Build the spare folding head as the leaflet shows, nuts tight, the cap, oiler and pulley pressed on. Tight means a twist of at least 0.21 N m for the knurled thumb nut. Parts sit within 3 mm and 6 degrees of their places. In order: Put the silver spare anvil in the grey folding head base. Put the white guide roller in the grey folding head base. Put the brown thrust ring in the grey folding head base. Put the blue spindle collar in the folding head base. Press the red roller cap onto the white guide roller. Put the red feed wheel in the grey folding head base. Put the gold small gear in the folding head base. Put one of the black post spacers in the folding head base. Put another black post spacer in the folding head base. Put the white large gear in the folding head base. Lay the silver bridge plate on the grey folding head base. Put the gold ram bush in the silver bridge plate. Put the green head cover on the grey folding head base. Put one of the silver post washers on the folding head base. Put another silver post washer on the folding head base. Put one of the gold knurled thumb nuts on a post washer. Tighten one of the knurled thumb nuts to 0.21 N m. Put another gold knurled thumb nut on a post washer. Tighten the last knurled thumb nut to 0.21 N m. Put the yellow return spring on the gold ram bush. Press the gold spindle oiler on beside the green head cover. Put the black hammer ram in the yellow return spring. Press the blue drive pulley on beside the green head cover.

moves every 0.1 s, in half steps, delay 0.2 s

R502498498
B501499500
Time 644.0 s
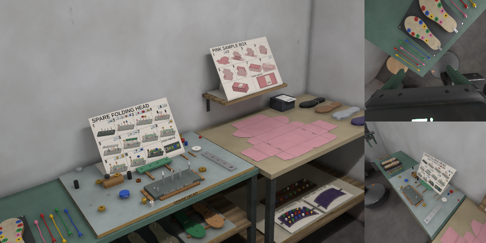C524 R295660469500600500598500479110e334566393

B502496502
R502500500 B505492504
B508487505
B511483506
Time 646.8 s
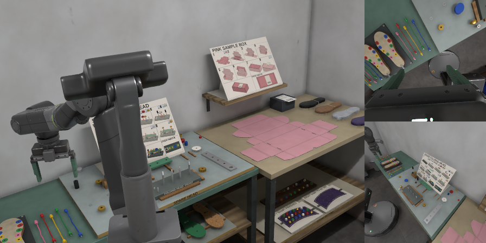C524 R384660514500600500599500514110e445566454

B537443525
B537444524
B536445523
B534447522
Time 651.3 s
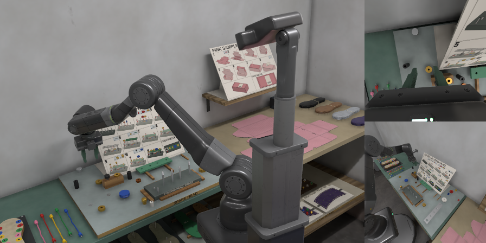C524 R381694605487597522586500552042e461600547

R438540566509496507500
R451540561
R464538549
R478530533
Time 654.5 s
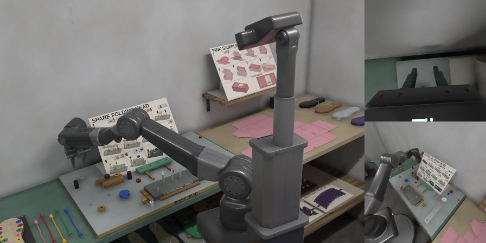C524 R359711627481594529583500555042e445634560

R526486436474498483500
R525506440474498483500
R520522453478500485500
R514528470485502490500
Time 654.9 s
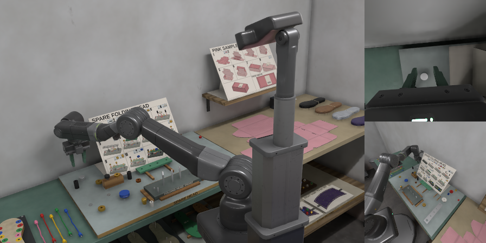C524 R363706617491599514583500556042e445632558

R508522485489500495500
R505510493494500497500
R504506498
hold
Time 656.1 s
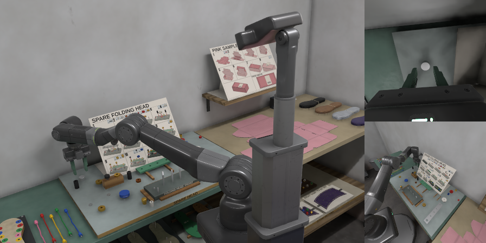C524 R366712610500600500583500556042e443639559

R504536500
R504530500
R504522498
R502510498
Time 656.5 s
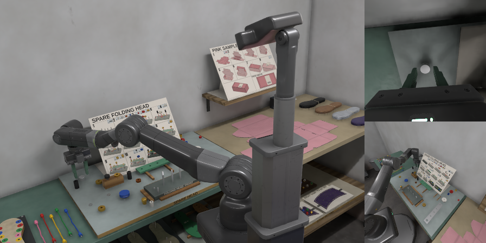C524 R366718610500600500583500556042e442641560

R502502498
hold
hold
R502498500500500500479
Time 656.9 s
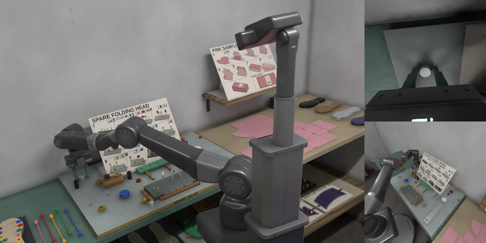C524 R366721610500600500583500556042e442642560

hold
hold
hold
hold
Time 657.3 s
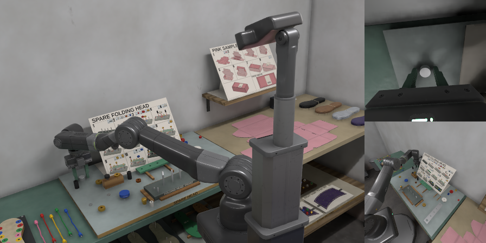C524 R366721610500600500583500556042e442642560

hold
hold
R502496500500500500493
hold
hold
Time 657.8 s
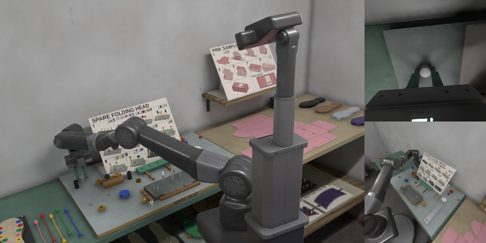C524 R366721610500600500583500556027e442642560

R504498498
hold
R504492498
R509474491
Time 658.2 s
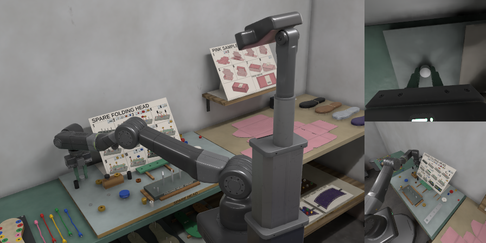C524 R366721610500600500583500555027e442642560

R520452481
R542442467
R567446453
R580456448
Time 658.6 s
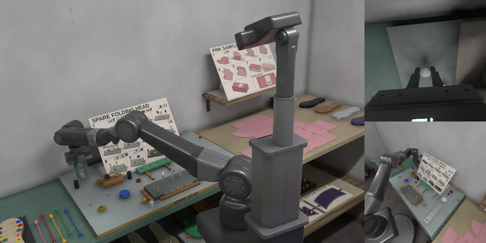C524 R369715607500600500583500556027e443635558

R584464447
R587472451
R591478452
R593482456
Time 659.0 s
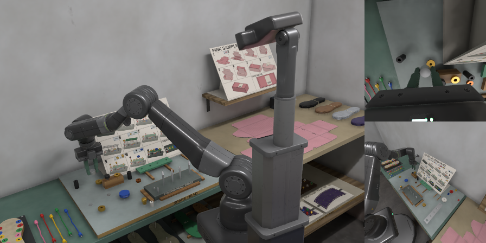C524 R386706596500600500583500555027e455609551

R596484458
R596486460
R596490462
R596494464
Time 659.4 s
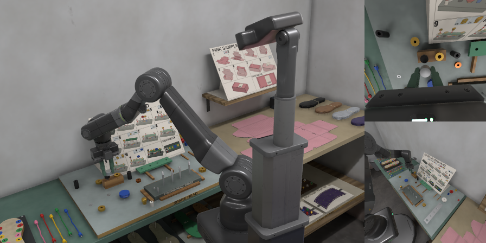C524 R407702587500600500583500556027e469592545

R599498468
R599502470
R599506471
R597512474
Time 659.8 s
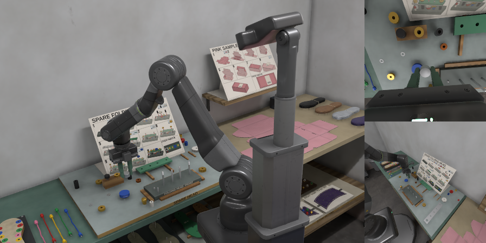C524 R428702579500600500583500555027e482581540

R592518478
R575524485
R555526491
R534522496
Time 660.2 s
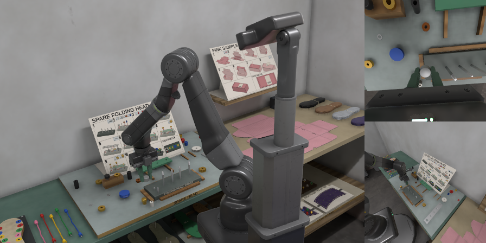C524 R449705574500600500583500555027e492575538

R516514498
hold
R502500500
hold
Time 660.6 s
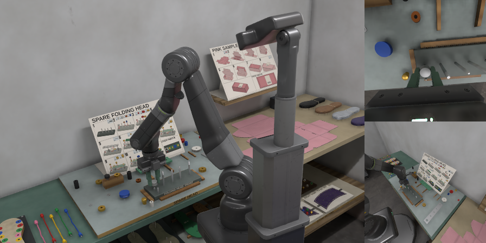C524 R455710574500600500583500556027e493575538

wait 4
R500514500
R500528500
R500526500
R502516500
R502508500
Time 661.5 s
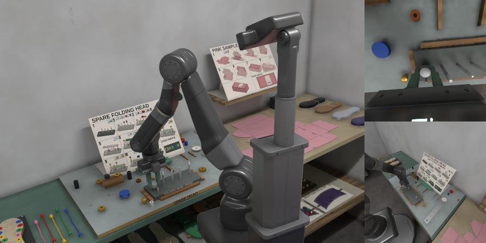C524 R454713574500600500583500555027e490576540

hold
hold
hold
R502498500500500500510
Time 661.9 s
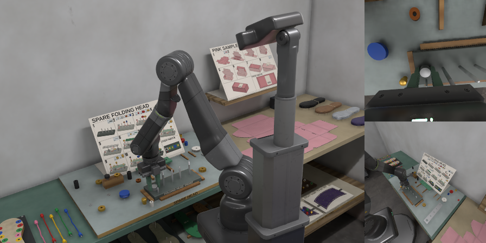C524 R454716574500600500583500555027e488578541

R502500500500500500508
hold
hold
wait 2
R504486498
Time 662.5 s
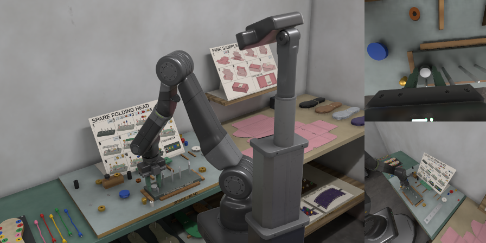C524 R454716574500600500583500555035e488578541

R503466496
R501456478
R498458448
R495472428500500502495
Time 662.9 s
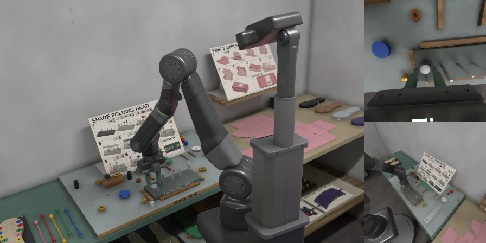C524 R454711573500600500583500555035e491576539

R496492422
R498508432
R498518452
R501520474
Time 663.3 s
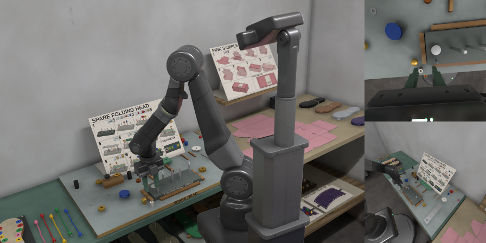C524 R453707557500600500583500555035e497572530

R500516488
R501508496
hold
R502500500
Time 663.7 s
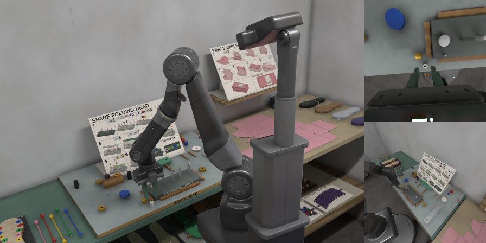C524 R453711552500600500583500555030e494573527

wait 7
R500500502
hold
hold
hold
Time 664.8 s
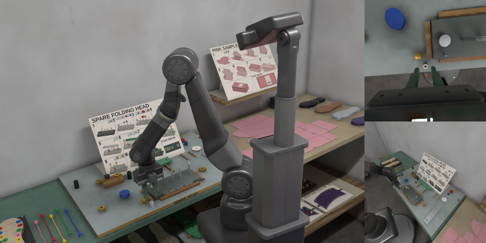C524 R453711552500600500583500555030e493573527

R502516502
R502534502
R502538502
R502532502
R502520500
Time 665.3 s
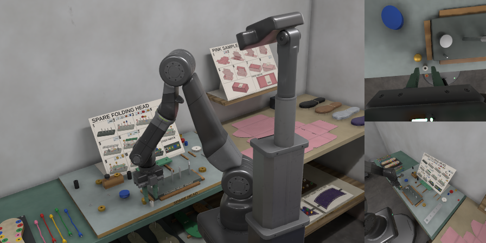C524 R453715552500600500583500555030e490575528

R502512500
hold
hold
R502498500500500500480
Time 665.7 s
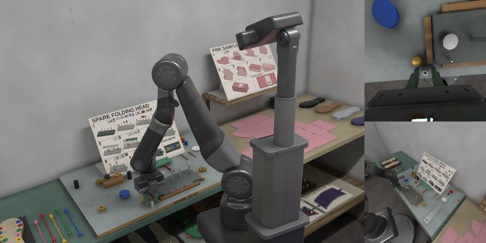C524 R453720552500600500583500555030e484578529

hold
hold
hold
hold
hold
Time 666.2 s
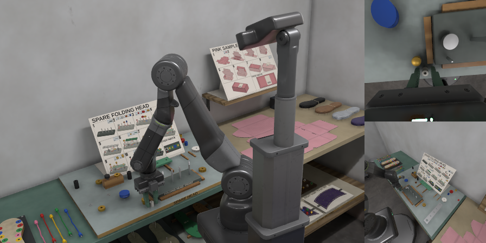C524 R453720552500600500583500555017e484578529

hold
R502500500500500500494
R502500500500500500504
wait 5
R505474505
R508446515
R516428532
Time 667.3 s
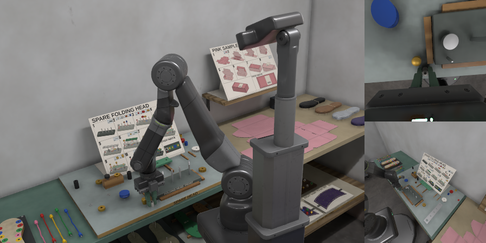C524 R453720553500600500583500555015e484578529

R524428549
R525452553
R522480550
R514498532
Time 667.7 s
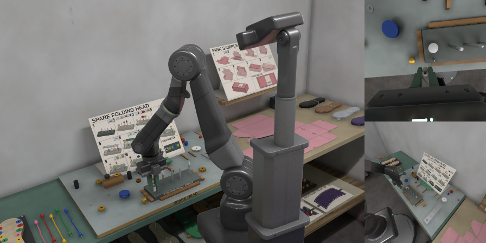C524 R457705561499600500583501555015e499571530

R506506515
R503506506
hold
hold
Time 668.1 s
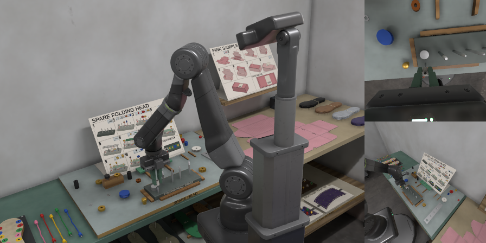C524 R459705567500600500583500555015e501571533

R502500500
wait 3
R502514500
R502528500
R500536500
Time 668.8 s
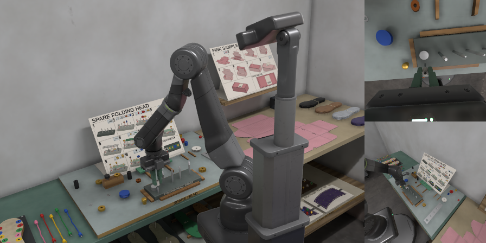C524 R459705567500600500583500555015e500571533

R500538500
R502530500
R502516500
R502506500
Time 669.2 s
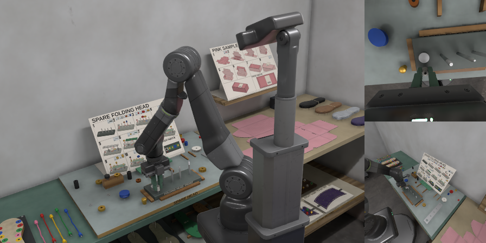C524 R459713567500600500583500555014e493574536

hold
hold
R502500500500500500510
R502500500500500500508
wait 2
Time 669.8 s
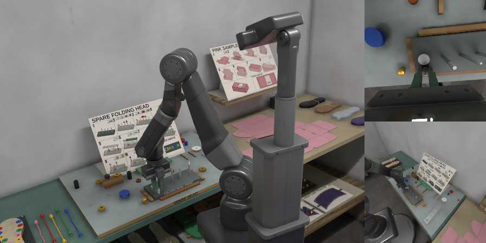C524 R459715567500600500583500555014e491575537

hold
hold
R498486502
R495460509
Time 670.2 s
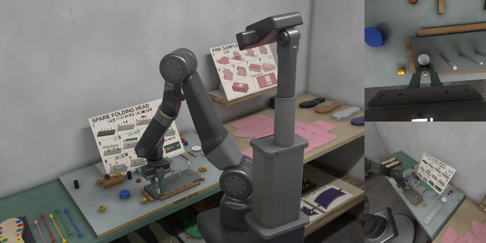C524 R459715567500600500583500555022e491575537

R483450526
R463458555
R445478575500500500515
R438494582
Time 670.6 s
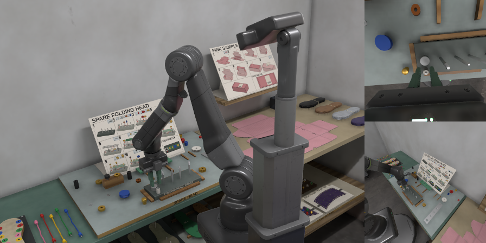C524 R456707571500600500583500555022e496573536

R438508582
R441518580
R448526569
R460530551
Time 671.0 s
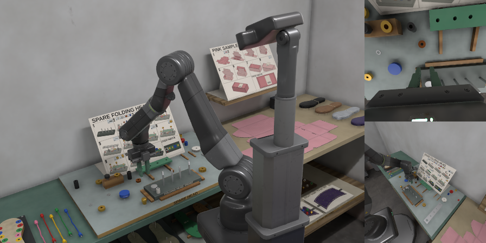C524 R442707589500600500583500555033e488579545

R476526531
R490518515
R499510504
hold
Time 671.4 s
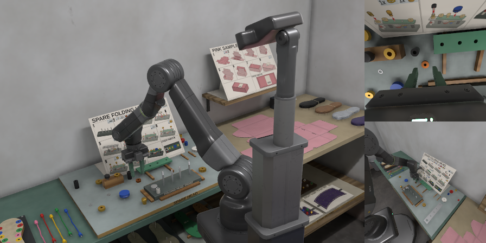C524 R433713600500600500583500555037e479587553

R502500498
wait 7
R504498498
hold
hold
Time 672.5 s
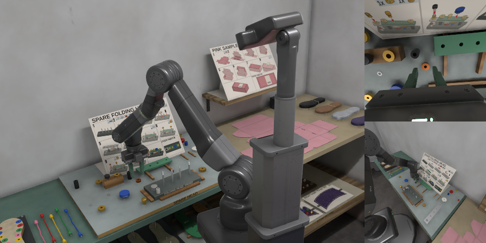C524 R433714600500600500583500555037e478588554

hold
R504512500
R504526500
R502528500
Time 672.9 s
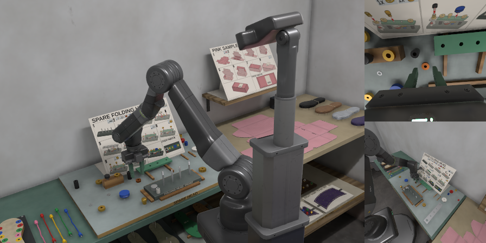C524 R433715600500600500583500556037e478588554

R502524498
R504516498
R502508500
R502504500
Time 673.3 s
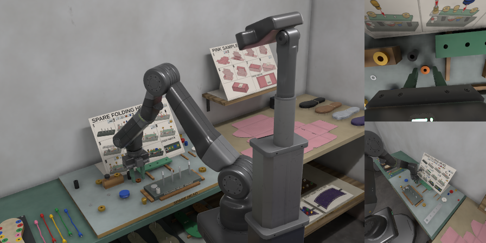C524 R434721599500600500583500555037e475591556

hold
hold
R502498500500500500480
hold
hold
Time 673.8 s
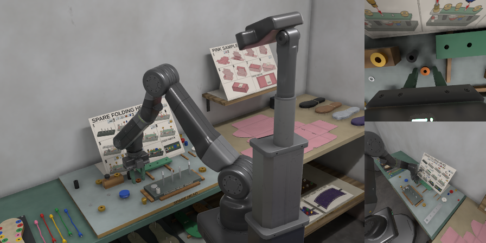C524 R433722600500600500583500555037e474592556

R504498498
hold
hold
hold
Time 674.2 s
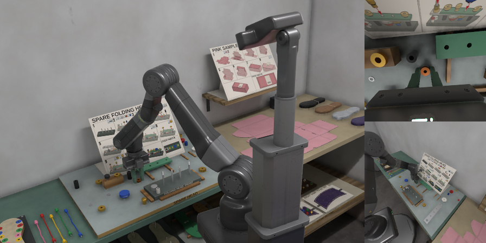C524 R434722600500600500583500555023e474592556

R502498500500500500494
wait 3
R515472494
R531444488
R552430481
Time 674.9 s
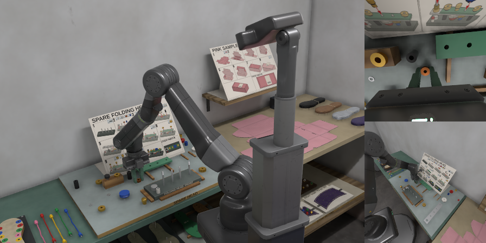C524 R434721600500600500583500555022e474592556

R572430477
R583434471
R587440471
R591448470
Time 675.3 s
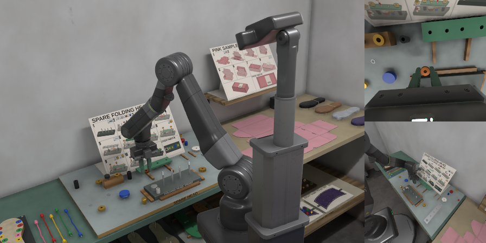C524 R446707595500600500583500555022e487581550

R593456468
R581476472
R566496480
R539508489
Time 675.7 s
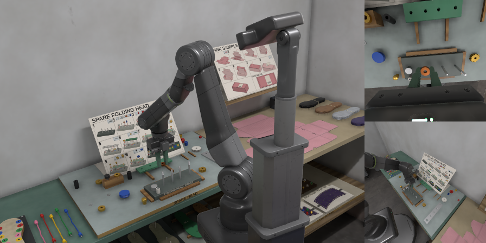C524 R466696589499600500583501556022e505571541

R518512496
R506508497
R502502500
hold
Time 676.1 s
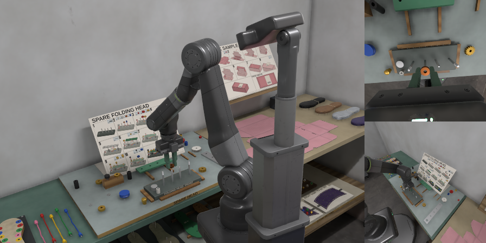C524 R474698587500600500583500556022e510569539

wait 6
R500500500
hold
hold
hold
